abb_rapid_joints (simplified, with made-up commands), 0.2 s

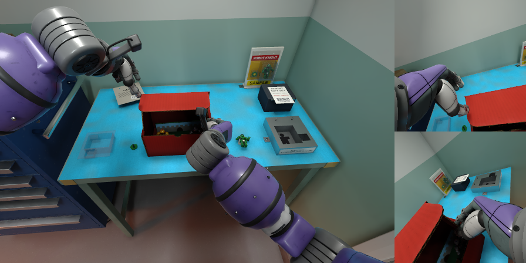R joints 40 13 -37 107 -28 -82 141, 572 -102 130, 81 32 -48, 23 -94 -24, 3, tips 15 37 125, 24 55 126, 6 54 125, -10 41 61. L joints 92 38 -64 107 39 -79 76, 593 88 277, 20 -24 -95, -97 -18 -16, 45, tips 15 -17 124, 23 -77 125, 6 -77 125, -10 -41 66. Torso joints 469. Base. Head -8 47. Camera 147 -11 557, 68 -9 -73, -14 -99 0
T_ROB_R: MoveAbsJ [39.9,13.0,-37.3,106.6,-27.5,-82.2,140.7], v10, fine, tool0;
T_ROB_R: g_MoveTo 2.6;
T_ROB_R: Set_thumb [14.8,36.7,124.6];
T_ROB_R: Set_index [24.2,54.5,125.8];
T_ROB_R: Set_middle [6.4,54.0,125.3];
T_ROB_R: Set_ring [-10.2,41.1,60.6];
T_ROB_L: MoveAbsJ [91.9,38.2,-63.7,107.2,39.1,-79.5,76.1], v10, fine, tool0;
T_ROB_L: g_MoveTo 45.4;
T_ROB_L: Set_thumb [14.6,-16.5,124.1];
T_ROB_L: Set_index [23.3,-76.7,125.3];
T_ROB_L: Set_middle [6.3,-77.1,125.1];
T_ROB_L: Set_ring [-9.9,-40.6,66.1];
Set_torso [468.5];
Set_base [0.0,0.0,0.0];
Set_head [-8.0,46.9];

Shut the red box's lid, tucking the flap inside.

T_ROB_R: MoveAbsJ [39.9,13.0,-37.3,106.7,-27.3,-82.1,140.5], v10, fine, tool0;
T_ROB_R: g_MoveTo 0.0;
T_ROB_R: Set_thumb [14.8,41.9,122.8];
T_ROB_R: Set_index [23.1,50.4,124.5];
T_ROB_R: Set_middle [6.3,52.8,124.9];
T_ROB_R: Set_ring [-10.2,41.1,60.7];
T_ROB_L: MoveAbsJ [95.1,30.9,-67.2,101.9,38.4,-81.5,70.1], v200, fine, tool0;
T_ROB_L: g_MoveTo 45.5;
T_ROB_L: Set_thumb [14.7,-17.1,124.1];
T_ROB_L: Set_middle [6.3,-77.1,125.0];
T_ROB_L: Set_ring [-9.9,-40.6,66.2];
Set_base [-0.1,0.0,0.0];
